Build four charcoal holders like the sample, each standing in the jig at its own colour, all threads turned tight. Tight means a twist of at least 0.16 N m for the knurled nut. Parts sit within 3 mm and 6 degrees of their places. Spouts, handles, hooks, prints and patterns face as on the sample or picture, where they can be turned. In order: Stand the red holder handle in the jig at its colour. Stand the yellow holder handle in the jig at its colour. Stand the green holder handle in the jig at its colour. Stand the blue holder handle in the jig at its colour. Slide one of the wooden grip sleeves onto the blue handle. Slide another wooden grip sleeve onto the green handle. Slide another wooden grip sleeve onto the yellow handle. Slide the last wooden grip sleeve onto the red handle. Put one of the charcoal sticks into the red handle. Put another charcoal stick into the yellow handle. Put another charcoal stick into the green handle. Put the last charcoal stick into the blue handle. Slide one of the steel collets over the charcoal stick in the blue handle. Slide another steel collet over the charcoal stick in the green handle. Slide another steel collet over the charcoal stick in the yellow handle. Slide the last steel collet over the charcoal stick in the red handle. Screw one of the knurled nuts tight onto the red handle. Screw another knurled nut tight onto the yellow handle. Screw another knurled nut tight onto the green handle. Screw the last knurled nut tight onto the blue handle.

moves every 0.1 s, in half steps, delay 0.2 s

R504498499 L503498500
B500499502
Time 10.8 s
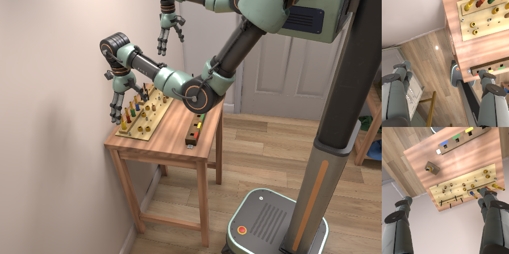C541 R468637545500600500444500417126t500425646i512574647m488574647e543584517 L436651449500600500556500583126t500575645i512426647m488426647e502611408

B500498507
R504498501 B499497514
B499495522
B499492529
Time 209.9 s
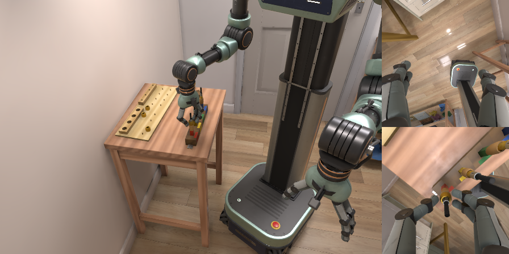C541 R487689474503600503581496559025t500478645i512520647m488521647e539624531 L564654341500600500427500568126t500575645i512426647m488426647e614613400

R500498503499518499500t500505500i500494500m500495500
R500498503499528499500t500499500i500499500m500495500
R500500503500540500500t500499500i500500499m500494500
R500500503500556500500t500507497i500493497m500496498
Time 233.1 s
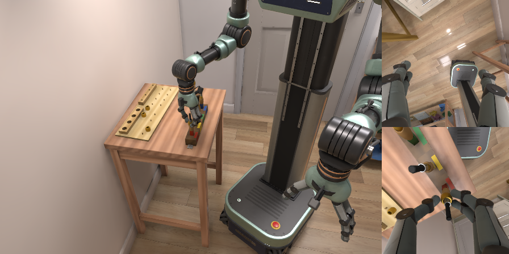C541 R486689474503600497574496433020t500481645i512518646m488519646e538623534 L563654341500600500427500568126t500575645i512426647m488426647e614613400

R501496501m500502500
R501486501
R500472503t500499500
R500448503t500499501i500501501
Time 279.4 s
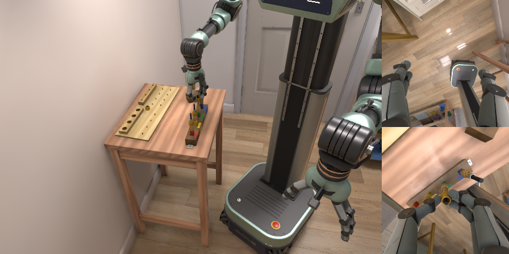C541 R494682505505600501572496569013t500484645i512514646m488514646e533607571 L563654341500600500427500568126t500575645i512426647m488426647e614613400

R501526501
R501520501
hold
Rt500506498i500497499
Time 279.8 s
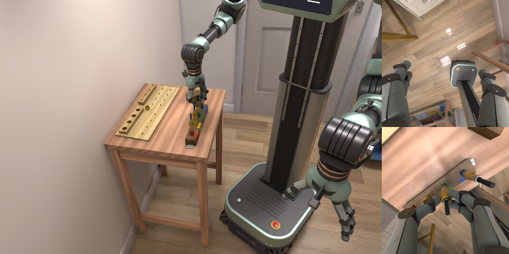C541 R494687506505600501572495569013t500484645i512514646m488514646e536610568 L563654341500600500427500568126t500575645i512426647m488426647e614613400

Rt500507498i500496499m500493498
hold
R501502501500504500500t500510496i500493498m500490496
R503502503500530500500t500519491i500486494m500483492
R501502504501560501500t500528484i500479490m500476488
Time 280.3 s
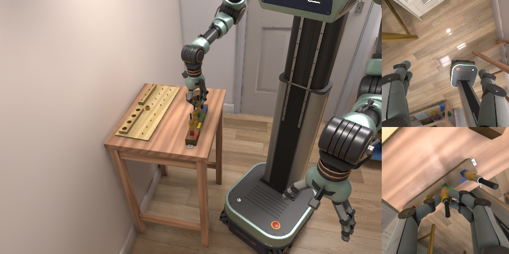C541 R494688505505600501572496569013t500484645i512514646m488514646e536610568 L564654341500600500427500568126t500575645i512426647m488426647e614613400

R501500504501586501500
R501500504501600501500t500527485
R501500504501608501500
R503500503500610500500t500524488i500482492m500479490
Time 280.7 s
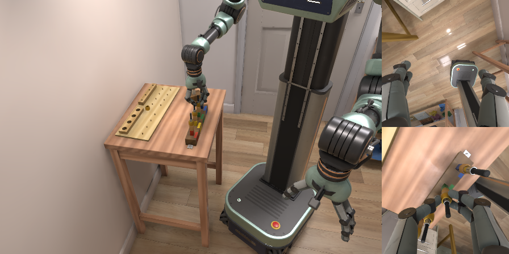C541 R494689506504600500593496535010t500485644i512513645m488513645e536610568 L564654341500600500427500568126t500575645i512426647m488426647e614613400

R503500503501610499500t500527486i500479491m500477489
R503500503501610499500
R503500503500610500500
R503500503500612500500
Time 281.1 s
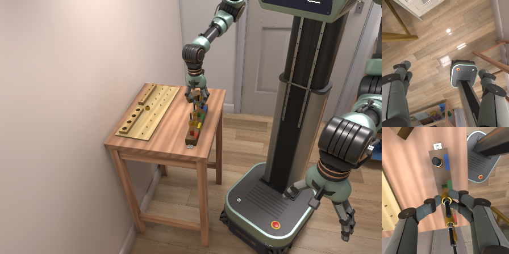C541 R494689506503600498594497466010t500485644i512513645m488513645e536608570 L563654341500600500427500568126t500575645i512426647m488426647e614613400

R504500501500610500500
R504500501500608500500
R504500501500610500500
R503500500500610500500
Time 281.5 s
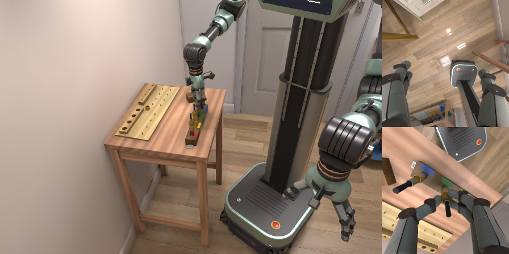C541 R494689506501600497530497405010t500485644i512513645m488513645e537608571 L563654341500600500427500568126t500575645i512426647m488426647e614613400

R503500500500610500500
R503500500500608500500
R503500500500610500500
R503500500500612500500
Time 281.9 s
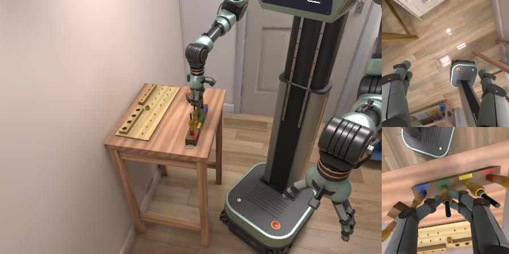C541 R495689506498600497451497413010t500485644i512513645m488513645e539608571 L564654341500600500427500568126t500575645i512426647m488426647e614613400

R501500499500608500500
R501500499500610500500
R500500500500612500500
R500502500499610501500
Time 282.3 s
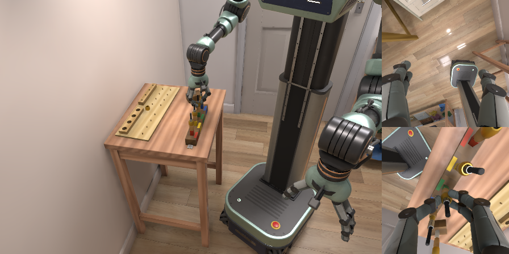C541 R495689506497600500403497476010t500485644i512513645m488513645e541609569 L564654341500600500427500568126t500575645i512426647m488426647e614613400

R500502500499610501500
R500500500500608500500
R500500500499608499500
R500502500499612499500
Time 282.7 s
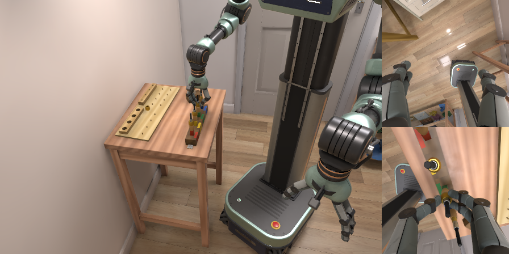C541 R495689506497600502418496556010t500486644i512513645m488513645e542611567 L564654341500600500427500568126t500575645i512426647m488426647e614613400

R499502501500610500500
R500500503500608500500
R501500501500594500500
R501502501500574500500
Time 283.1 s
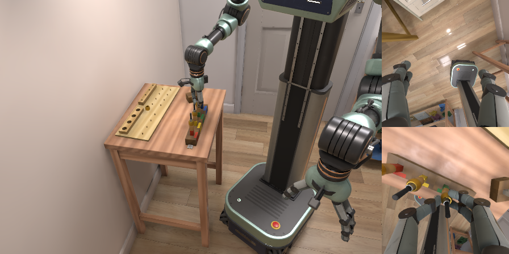C541 R494689505499600504484496599010t500486644i512513645m488513645e540611566 L564654341500600500427500568126t500575645i512426647m488426647e614613400

R501500501500542500500
R500500503
R501500501500502500500
R501500501
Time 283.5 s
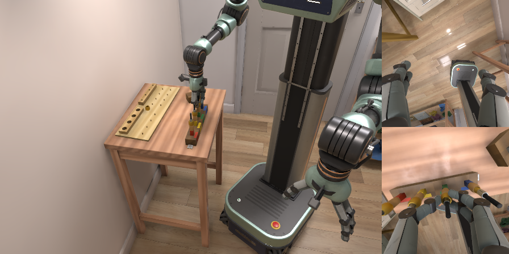C541 R494689505501600504536496593010t500486644i512513645m488513645e539611566 L563654341500600500427500568126t500575645i512426647m488426647e614613400

hold
Rt500520490i500484493m500482492
R501502501500496500500t500507497i500494498m500494498
R501502501500490500500t500499500i500501500m500501500
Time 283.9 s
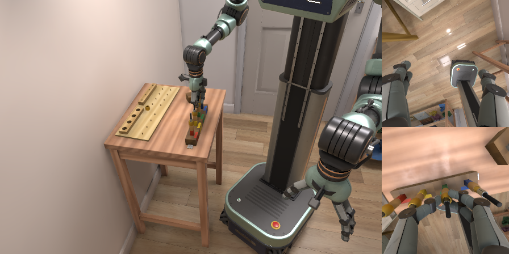C541 R494689505502600504539496592010t500486644i512513645m488513645e539611566 L564654341500600500427500568126t500575645i512426647m488426647e614613400

R501500501500482500500t500498500i500502500m500502500
R501500501500472500500t500498500i500503500m500503500
R503500503499452499500t500498500
R503500503497432500500i500502500m500502500
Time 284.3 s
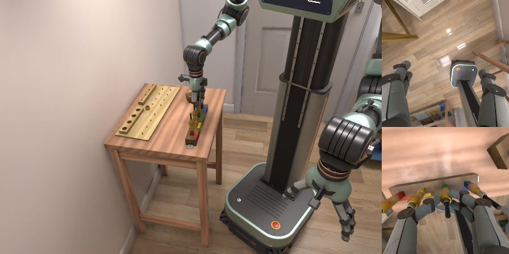C541 R494689505501600504530496595015t500483644i512515646m488515646e539611565 L564654341500600500427500568126t500575645i512426647m488426647e614613400

R503498503499410501500m500502500
R504498501500394500500m500501500
R504498501500386500500
R503498503499384501500t500501500
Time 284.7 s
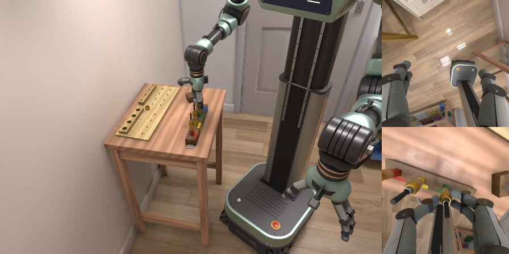C541 R495689506499600504474496597019t500481644i512518646m488517646e540611566 L563654341500600500427500568126t500575645i512426647m488426647e614613400

R503498503499386501500t500500501i500501500m500501500
R500498503500384500500t500499500
R500498503500382500500t500499500m500501500
R500498503500384500500m500501500
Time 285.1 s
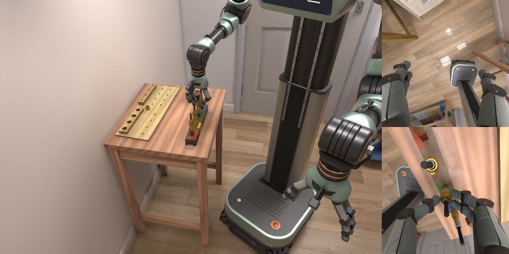C541 R495689506497600501410496543020t500481645i512518646m488518646e542610567 L564654341500600500427500568126t500575645i512426647m488426647e614613400

R500500503500386500500t500499501i500501501m500502501
R500500503500384500500
R500498503500386500500t500499501i500501501
R500498503500386500500t500499500i500501500
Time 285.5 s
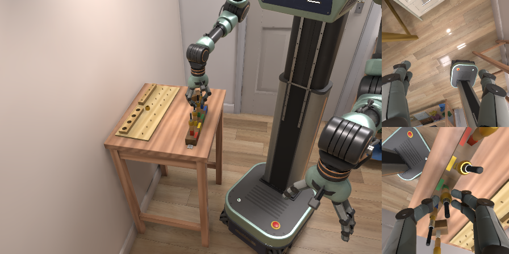C541 R495689506497600499409497459022t500480645i512519646m488519646e541609569 L564654341500600500427500568126t500575645i512426647m488426647e614613400

R499500501500386500500
R499500501500384500500
R500498500500384500500
R500498500500384500500
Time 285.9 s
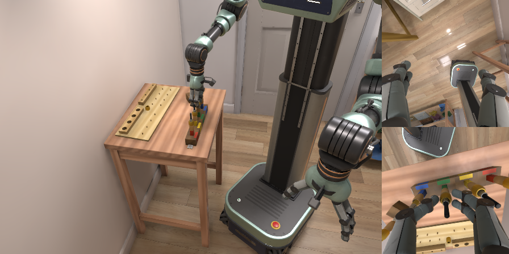C541 R494689506499600497471497404024t500479646i512520647m488520647e539608571 L563654341500600500427500568126t500575645i512426647m488426647e614613400

R500498500500384500500
R500498500500386500500
R501498499499384501500
R501498499500386500500
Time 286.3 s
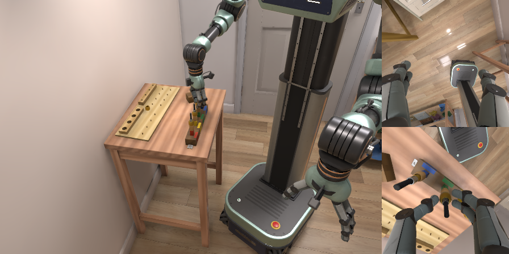C541 R494689506502600497555497416024t500479646i512520647m488520647e537608571 L563654341500600500427500568126t500575645i512426647m488426647e614613400

R501500499500386500500
R501500499500386500500
R503498500500384500500
R503498500500388500500
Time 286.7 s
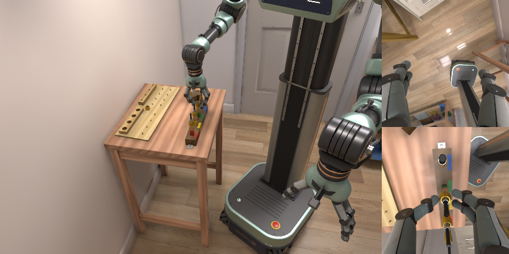C541 R494689506503600499599496487024t500479646i512520647m488520647e536609569 L563654341500600500427500568126t500575645i512426647m488426647e614613400

R503498500500402500500
R503498500500422500500
R501498501500454500500
R501500501
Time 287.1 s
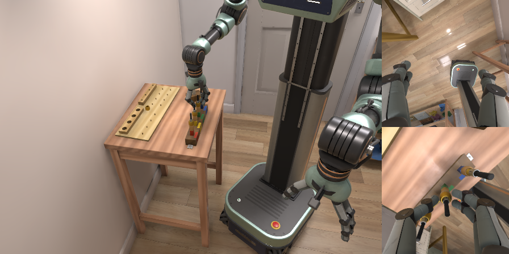C541 R494689505503600502580496560024t500479646i512520647m488520647e538611567 L563654341500600500427500568126t500575645i512426647m488426647e614613400

hold
hold
R501500501499506501500t500504500i500496500m500496500
R499500501500512500500t500505500i500495500m500495500
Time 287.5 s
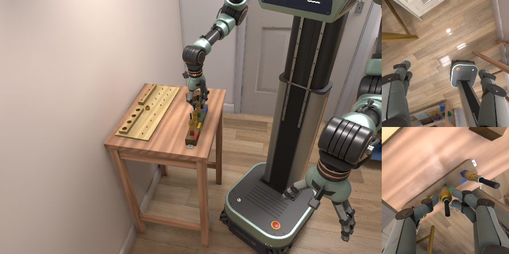C541 R494689505503600503571496570024t500479646i512520647m488520647e538611566 L563654341500600500427500568126t500575645i512426647m488426647e614613400

R499500501500524500500t500505500i500495500m500495500
R499498501500536500500t500505500i500495500m500495500
R500498503500554500500t500500499i500500499m500495500
R500500503500572500500t500499500m500494500
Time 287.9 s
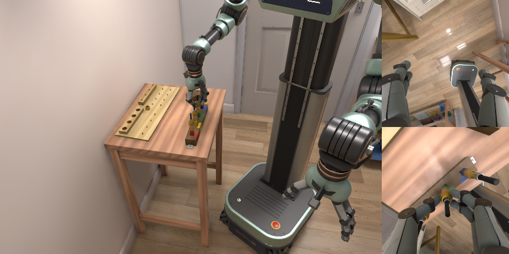C541 R494689505503600502580496560016t500483646i512517647m488515647e538611566 L564654341500600500427500568126t500575645i512426647m488426647e614613400

R501500504500592500500t500507497i500494498m500496498
R501498504500606500500t500519492i500485495m500489494
R500498503500610500500t500526488i500480493m500484492
R500498503500616500500
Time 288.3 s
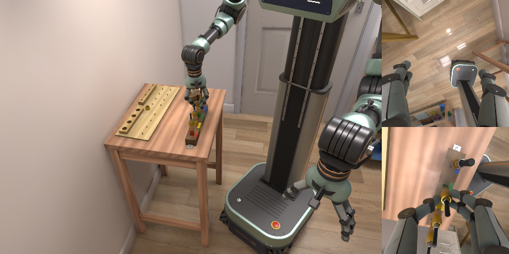C541 R494689506504600501600496505014t500483645i512516646m488512647e536610568 L563654341500600500427500568126t500575645i512426647m488426647e614613400

R501498504500614500500t500526487i500478491m500483492
R503498503499616501500t500526485i500475489m500481491
R503498503499612501500t500528484i500473488m500479490
R503498503500614500500
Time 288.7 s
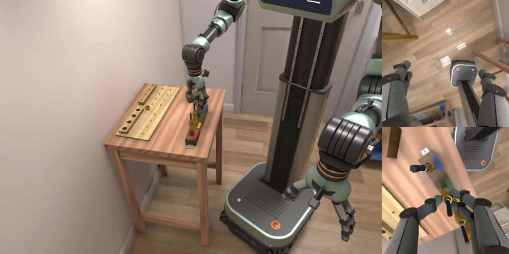C541 R494689506503600498569496428011t500486645i512516647m488511646e536608570 L563654341500600500427500568126t500575645i512426647m488426647e614613400

R503498503500614500500m500480490
R504498501500614500500
R504498501500614500500
R504500501500614500500
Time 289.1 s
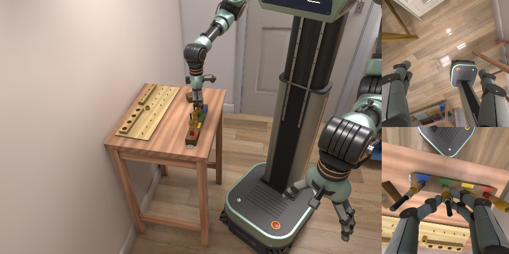C541 R494689506499600497491496400010t500486645i512516647m488510646e537607571 L563654341500600500427500568126t500575645i512426647m488426647e614613400

R504500501500614500500
R504498501500612500500
R503498500500616500500t500526486i500475489m500483492
R503498500500614500500t500528484i500473487m500481490
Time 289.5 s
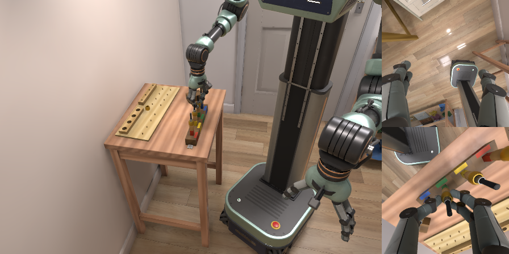C541 R495689506497600498419496441010t500486645i512516647m488510646e540608570 L564654341500600500427500568126t500575645i512426647m488426647e614613400

R504498499500612500500
R503498497500614500500
R501498499500612500500
R501500499500612500500
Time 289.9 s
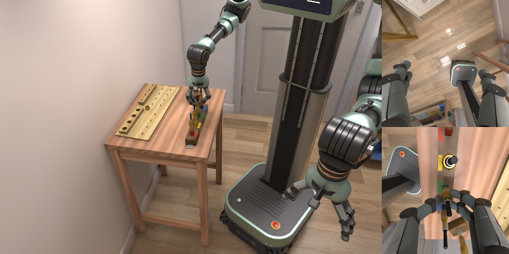C541 R495689506497600501403496523010t500486645i512516647m488510646e542609568 L563654341500600500427500568126t500575645i512426647m488426647e614613400

R501500499500616500500
R500498500500614500500
R499498499500614500500
R499498499500612500500
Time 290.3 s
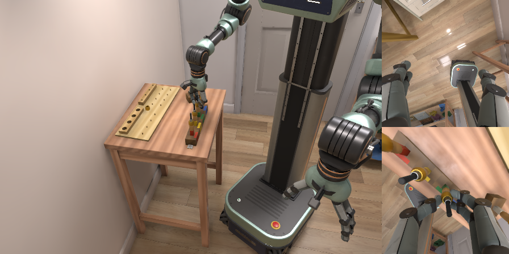C541 R495689506498600503453496588010t500486645i512516646m488510645e542611566 L563654341500600500427500568126t500575645i512426647m488426647e614613400

R500498500500596500500
R499498501499576499500
R501498501499544499500t500526486i500474488m500483492
R501498501t500520490i500479491m500487494
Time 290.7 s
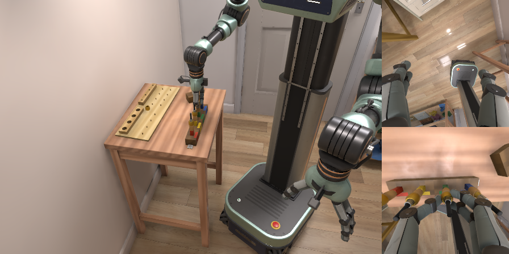C541 R494689505501600504528496596010t500486645i512516646m488510645e540612565 L563654341500600500427500568126t500575645i512426647m488426647e614613400

Rm500488495
hold
Rt500515493i500484494m500490496
R501498501500496500500t500505498i500494498m500496498
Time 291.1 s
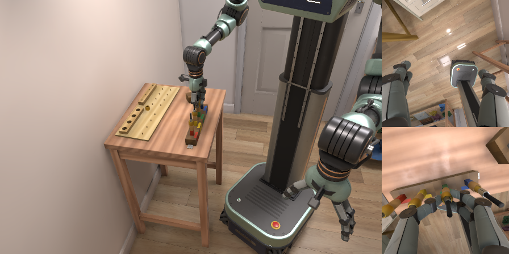C541 R494689505502600503539496592011t500486645i512516647m488511646e539611566 L563654341500600500427500568126t500575645i512426647m488426647e614613400

R501498501500490500500t500499500i500501500m500501500
R501498501499482501500t500499500i500502500m500502500
R501500501499472501500t500498500i500503500m500503500
R503500503500454500500t500497500i500504500m500504500
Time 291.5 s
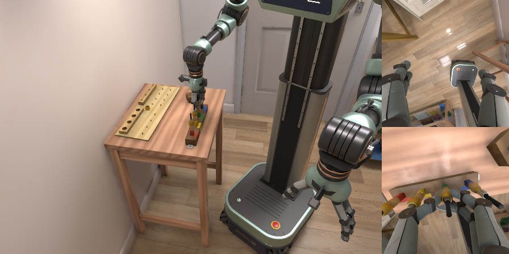C541 R494689505502600503535496594014t500484645i512518647m488512646e539611565 L563654341500600500427500568126t500575645i512426647m488426647e614613400

R503498503500434500500m500504500
R503498503500410500500i500501500m500504500
R503498503500394500500t500498500i500499500m500504500
R503498503500386500500
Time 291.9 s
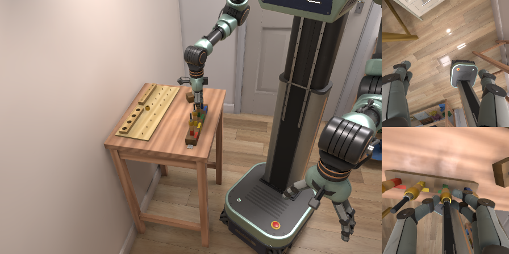C541 R495689506500600504494496600021t500481645i512522647m488516646e540611566 L564654341500600500427500568126t500575645i512426647m488426647e614613400

R503498503499386501500m500503500
R501498504499386501500t500499500
R501498504500384500500
R500498503500384500500
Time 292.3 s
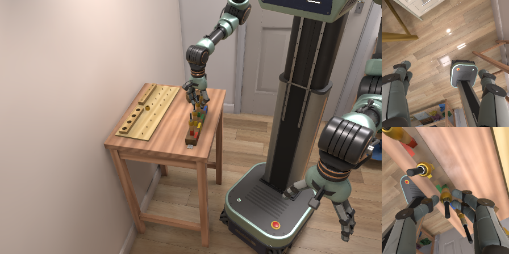C541 R495689506497600502422496562024t500479645i512520647m488520646e542611566 L564654341500600500427500568126t500575645i512426647m488426647e614613400

R500498503500384500500
R500498503500386500500
R500500503500386500500
R500500503500384500500
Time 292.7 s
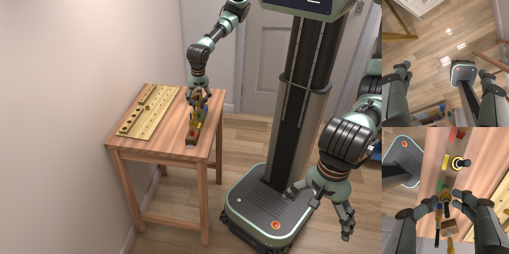C541 R495689506497600500402497481025t500479645i512520647m488520646e541609569 L563654341500600500427500568126t500575645i512426647m488426647e614613400

R500498503500384500500
R499498501500382500500
R499500501500386500500
R500500500500388500500
